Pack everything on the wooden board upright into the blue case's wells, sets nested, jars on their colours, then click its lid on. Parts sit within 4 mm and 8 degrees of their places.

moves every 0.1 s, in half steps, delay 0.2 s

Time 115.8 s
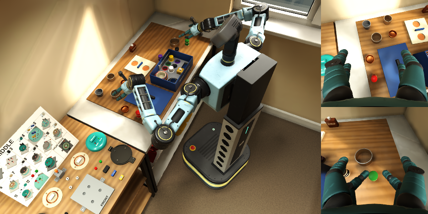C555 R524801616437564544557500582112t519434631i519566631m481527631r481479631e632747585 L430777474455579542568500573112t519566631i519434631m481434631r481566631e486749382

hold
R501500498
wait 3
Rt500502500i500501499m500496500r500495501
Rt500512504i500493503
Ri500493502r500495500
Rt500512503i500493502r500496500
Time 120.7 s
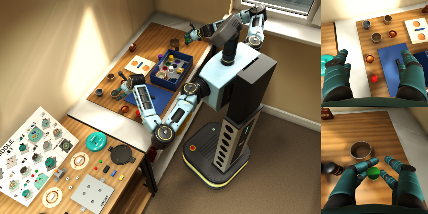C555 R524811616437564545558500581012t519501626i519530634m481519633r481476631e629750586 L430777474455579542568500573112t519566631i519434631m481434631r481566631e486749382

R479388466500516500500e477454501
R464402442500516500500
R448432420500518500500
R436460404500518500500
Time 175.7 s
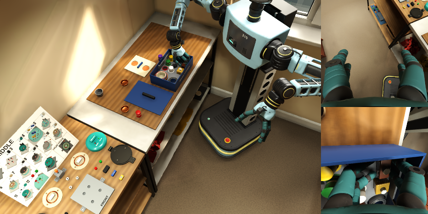C555 R513818560522597488586474456034t519494630i519545631m481543631r481498628e528731630 L581752391451579464440500580112t519566631i519434631m481434631r481566631e681723429

Rt500499501
hold
Rt500499500
Rr500499500
R501496503
R501472503
R502446501500502500500
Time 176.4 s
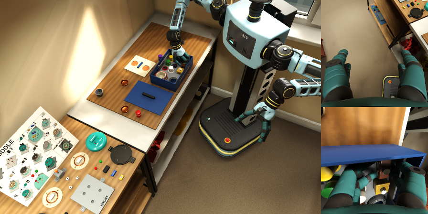C555 R513818560522597488586474456032t519496629i519544631m481542631r481498627e528731630 L581752391451579464440500580112t519566631i519434631m481434631r481566631e681723429

R502426501504506499500
R500422500506514500500i500501500m500501500
R497430503511524497500
R490442505516534495500
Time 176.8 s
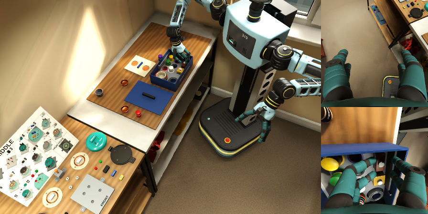C555 R513809560522597488585475454031t519496629i519544631m481542631r481497627e530730631 L581751391451579464440500580112t519566631i519434631m481434631r481566631e681723429

R482454509519540491500
R474462511520542490500
R469472513520542490500
R466482514518542489500
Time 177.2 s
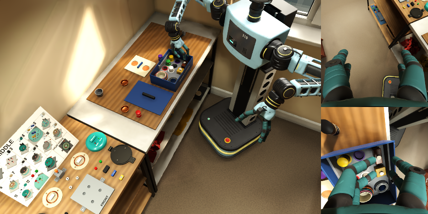C555 R511800561522597492576478439032t519496629i519544631m481543631r481497627e531729632 L581752391451579464440500580112t519566631i519434631m481434631r481566631e681723429

R463490518519542487500
R463494518517542486500
R463498518517542486500
R464500516515542486500
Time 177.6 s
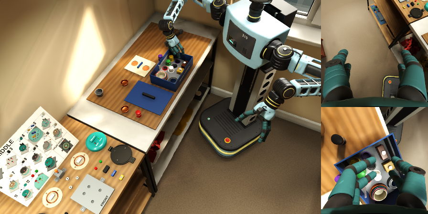C555 R504796564529596497553482417032t519496629i519544631m481543631r481497627e528729630 L581752391451579464440500580112t519566631i519434631m481434631r481566631e681723429

R464500516514542483500
R463500518514542483500
R465500518512542483500
R465500518510542482500
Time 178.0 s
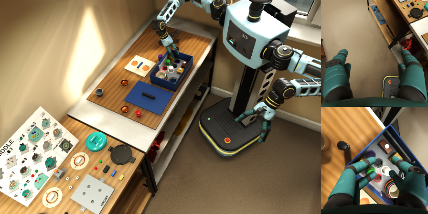C555 R498796566538593497528486405032t519496629i519544631m481543631r481497627e524730627 L581752391451579464440500580112t519566631i519434631m481434631r481566631e681723429

R465500518508542482500
R463500518508542482500
R462500520506542481500
R462500520504542480500
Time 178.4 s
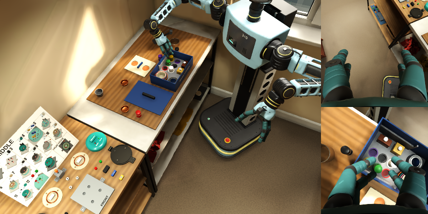C555 R491796569547588492501490400032t519496629i519544631m481543631r481497627e521731624 L581751391451579464440500580112t519566631i519434631m481434631r481566631e681723429

R462500520502542480500e481500486
R462502520502542480500
R460506521500542479500
R462512520500542479500
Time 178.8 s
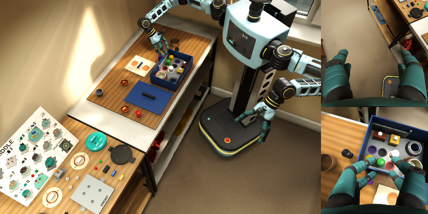C555 R485796572555581481475494403032t519496629i519544631m481543631r481497627e518732622 L581751391451579464440500580112t519566631i519434631m481434631r481566631e681723429

R471522518498538480500
R479528512499534485500
R489528509497526489500
R496522505498520493500
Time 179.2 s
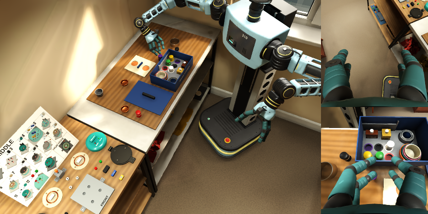C555 R479797575558575468454498411032t519496629i519544631m481543631r481497627e515733618 L581751391451579464440500580112t519566631i519434631m481434631r481566631e681723429

hold
hold
R502500501
R502500501500500500500
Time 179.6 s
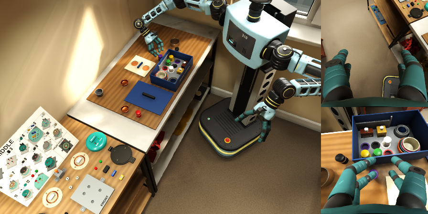C555 R477802576557571459442500419032t519496629i519544631m481543631r481497627e514735617 L581751391451579464440500580112t519566631i519434631m481434631r481566631e681723429

hold
hold
Rt500496502i500492500m500492500r500493503
Rr500495502
Rt500497501i500496501m500492500r500495501
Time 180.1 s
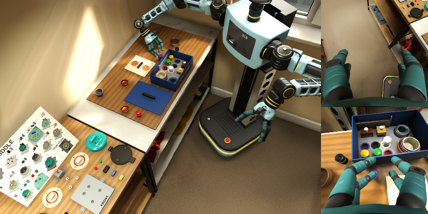C555 R477802576557571459442500419032t519496630i519544631m481543631r481497627e514735617 L581751391451579464440500580112t519566631i519434631m481434631r481566631e681723429

Ri500497502m500492500r500495501
Ri500497502m500493500r500495501
Ri500496501m500493500r500495501
Ri500495501m500494500r500495501
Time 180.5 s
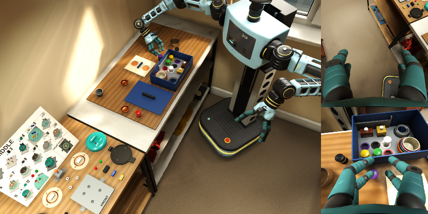C555 R477802576557571459442500419029t519492631i519538632m481533631r481491630e514735617 L581751391451579464440500580112t519566631i519434631m481434631r481566631e681723429

Ri500494500m500494499r500495500
Ri500494500m500494499r500495500
Ri500494500m500496500r500495501
Ri500495500r500494501
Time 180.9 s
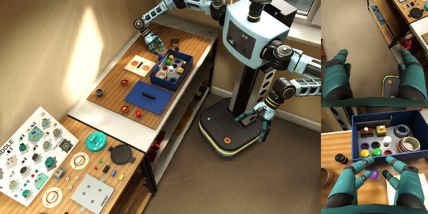C555 R477802576557571459442500419024t519492631i519532633m481526631r481485630e514735617 L581751391451579464440500580112t519566631i519434631m481434631r481566631e681723429

Ri500495500r500494501
Ri500495500r500495500
Ri500494499r500495500
Ri500495500r500495500
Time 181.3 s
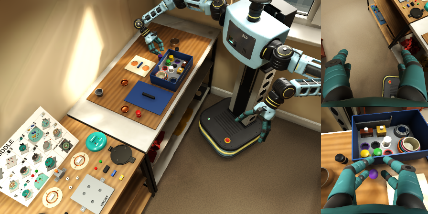C555 R477802576557571459442500419018t519492631i519526633m481523631r481479631e514735617 L581751391451579464440500580112t519566631i519434631m481434631r481566631e681723429

Ri500495500r500494500
Ri500496500r500494500
Ri500495500r500494500
Ri500495500
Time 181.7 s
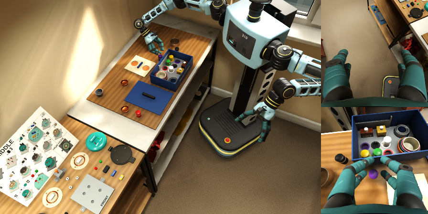C555 R477802576557571459442500419012t519492631i519520633m481523631r481473631e514735617 L581751391451579464440500580112t519566631i519434631m481434631r481566631e681723429

Ri500495499r500497500
Ri500494499
Ri500494499
Ri500495499
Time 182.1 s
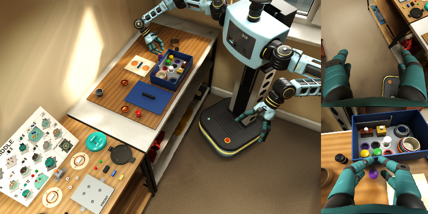C555 R477802576557571459442500419006t519492631i519515632m481523631r481468631e514735617 L581751391451579464440500580112t519566631i519434631m481434631r481566631e681723429

Ri500496499
hold
hold
R503520499
R503540497
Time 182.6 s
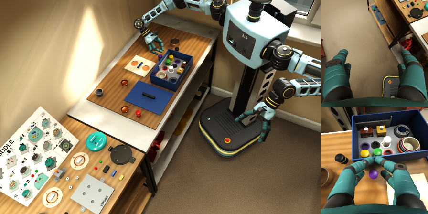C555 R477802576557571459442500419000t519492631i519509631m481523631r481468631e514735617 L581751391451579464440500580112t519566631i519434631m481434631r481566631e681723429

R503550497
R503548499
R502540501
R504532501
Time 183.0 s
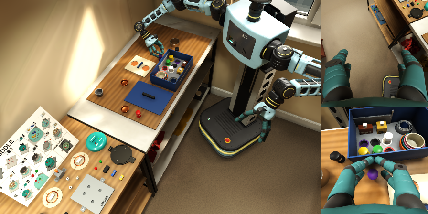C555 R477807575558571459442500419000t519492631i519508631m481523631r481468631e513737615 L581751391451579464440500580112t519566631i519434631m481434631r481566631e681723429

hold
R502508501
R501502503500500500500
hold
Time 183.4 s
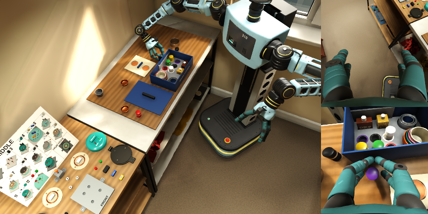C555 R477814575558571459442500419000t519492631i519508631m481523631r481468631e512739613 L581751391451579464440500580112t519566631i519434631m481434631r481566631e681723429

R502498501
Rm500496500r500505500
Rm500497501
hold
Rm500497500r500505500
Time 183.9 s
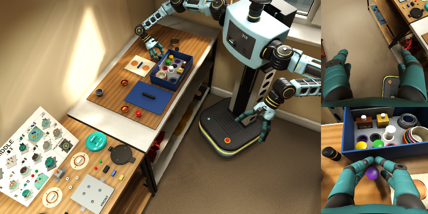C555 R477814575558571459442500419000t519492631i519508631m481522631r481468631e512740613 L581751391451579464440500580112t519566631i519434631m481434631r481566631e681723429

Rm500496500
Rm500496500r500504500
Rm500496500r500504500
Rm500496500r500505500
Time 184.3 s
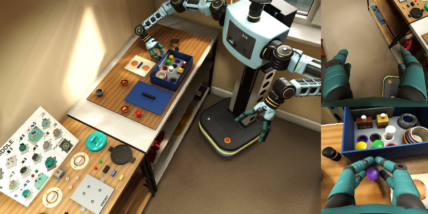C555 R477814575558571459442500419000t519492631i519508631m481519632r481474631e512739613 L581751391451579464440500580112t519566631i519434631m481434631r481566631e681723429

Rm500495499
hold
hold
R502480501
R502460501
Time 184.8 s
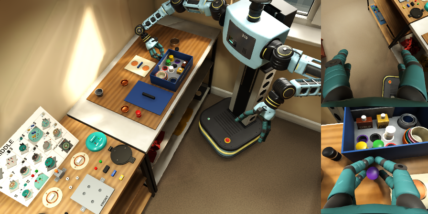C555 R477814575558571459442500419000t519492631i519508631m481517633r481474632e512739613 L581751391451579464440500580112t519566631i519434631m481434631r481566631e681723429

R502446501
R502446501
R502454501
R502468501
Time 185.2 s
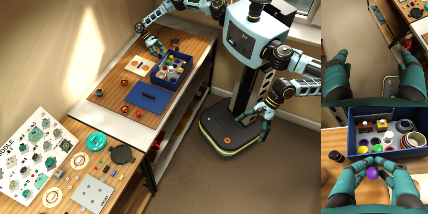C555 R477807575557571459442500419000t519492631i519508631m481517633r481474632e513737615 L581751391451579464440500580112t519566631i519434631m481434631r481566631e681723429

hold
R502492501
hold
R502498501
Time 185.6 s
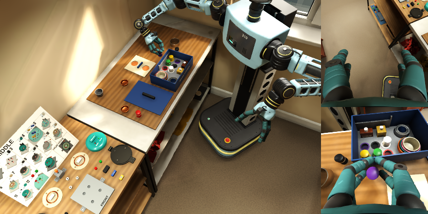C555 R477802575558571459442500419000t519492631i519508631m481517633r481474632e514735617 L581751391451579464440500580112t519566631i519434631m481434631r481566631e681723429

hold
Rt500496499i500503499
hold
Rt500489503i500507502
Rt500489503i500507502
Rt500488503i500507502
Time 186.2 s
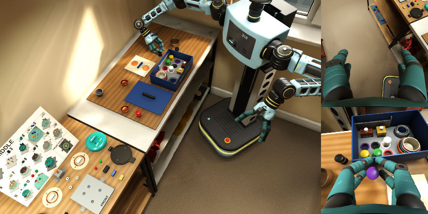C555 R477802575558571459442500419004t519489630i519510630m481517633r481474632e514735617 L581751391451579464440500580112t519566631i519434631m481434631r481566631e681723429

Rt500488502i500507502
Rt500488502i500507502
Rt500488501i500507501
Rt500488500i500507501
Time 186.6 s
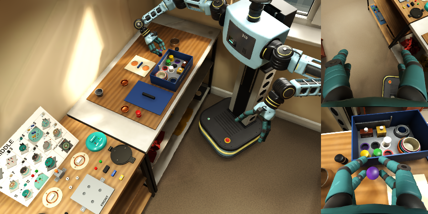C555 R477802575558571459442500419026t519475634i519518633m481517633r481474632e514735617 L581751391451579464440500580112t519566631i519434631m481434631r481566631e681723429

hold
hold
hold
R502466501
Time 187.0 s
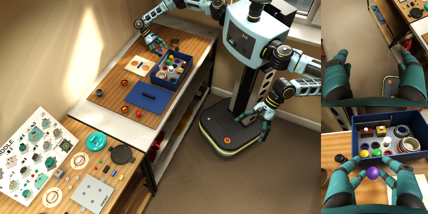C555 R477802575558571459442500419048t519461635i519525634m481517633r481474632e514735617 L581751391451579464440500580112t519566631i519434631m481434631r481566631e681723429

R502434501
R502398501
R503382499
R502372501
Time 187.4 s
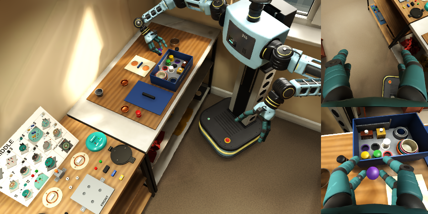C555 R477799575558571459442500419051t519459635i519526634m481517633r481474632e515734618 L581751391451579464440500580112t519566631i519434631m481434631r481566631e681723429

R502372501
R502380501
R502394501
R503420499
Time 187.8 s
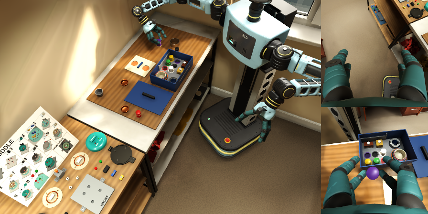C555 R477776575557571459442500419051t519459635i519526634m481517633r481474632e518730622 L581751391451579464440500580112t519566631i519434631m481434631r481566631e681723429

R503444499
R503470499
R502486501
hold
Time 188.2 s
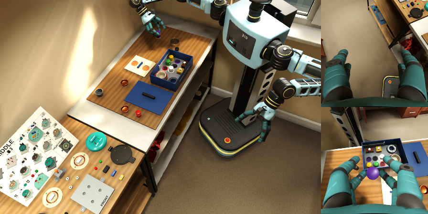C555 R477761575557571459442500419051t519459635i519526634m481517633r481474632e518728622 L581751391451579464440500580112t519566631i519434631m481434631r481566631e681723429

hold
hold
B501501498
B504505494
B508511487
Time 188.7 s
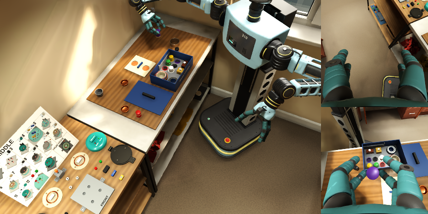C555 R477760575558571459442500419051t519459635i519526634m481517633r481474632e518728621 L581751391451579464440500580112t519566631i519434631m481434631r481566631e681723429

B512518480
B516523473
B521529466
B525533460
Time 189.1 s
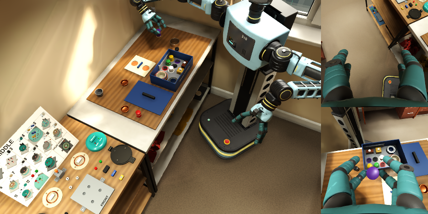C555 R478760576556570457439500421051t519459635i519526634m481517633r481474632e520728620 L576751388449579465443500582112t519566631i519434631m481434631r481566631e677723421

B529538454
R501500498 B532542449
B535546444
B538550440
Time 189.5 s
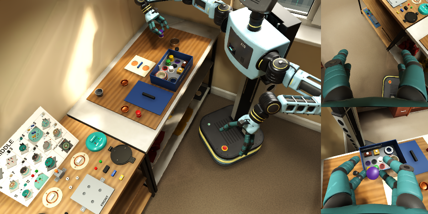C555 R482760573551571451430500428051t519459635i519526634m481517633r481474632e529728613 L558751376446579471453500588112t519566631i519434631m481434631r481566631e662723398

B540553436
B542555433
B544556430
B546557429
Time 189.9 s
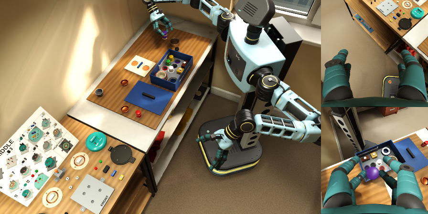C555 R488760569542571443419500441051t519459635i519526634m481517633r481474632e541728600 L528751362442579481469500595112t519566631i519434631m481434631r481566631e635723366

B547558428
B546559428
B546558428
B545557429
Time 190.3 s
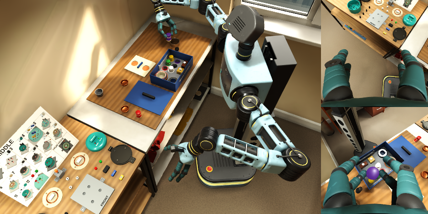C555 R493759564529571435409500459051t519459635i519526634m481517633r481474632e552728583 L490751352439579494489500599112t519566631i519434631m481434631r481566631e595723334

B544556431
B541554434
B539551438
B537548442
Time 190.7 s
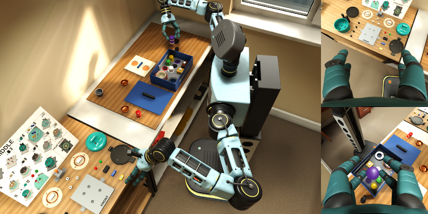C555 R497759558517571431403500477051t519459635i519526634m481517633r481474632e559728564 L455752351439579505508500600112t519566631i519434631m481434631r481566631e550723312

B534545446
B531540451
B527536456
B523531462
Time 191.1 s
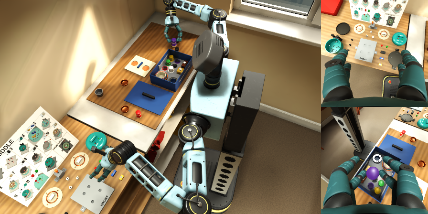C555 R500759552504571429400500494051t519459635i519526634m481517633r481474632e562728548 L421752355441579516525500597112t519566631i519434631m481434631r481566631e509723301

B519526469
B515520476
B510515483
B506509490
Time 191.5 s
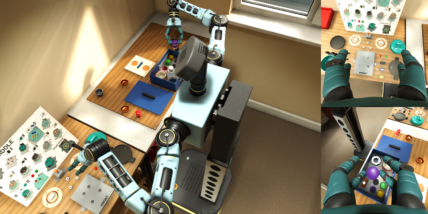C555 R501759547495571429400500508051t519459635i519526634m481517633r481474632e562728537 L397752363443579524538500592112t519566631i519434631m481434631r481566631e481723297

hold
hold
hold
hold
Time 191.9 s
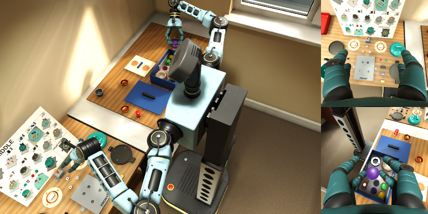C555 R501759546492571430401500511051t519459635i519526634m481517633r481474632e562728533 L390752365444579526541500591112t519566631i519434631m481434631r481566631e473723297

hold
hold
hold
hold
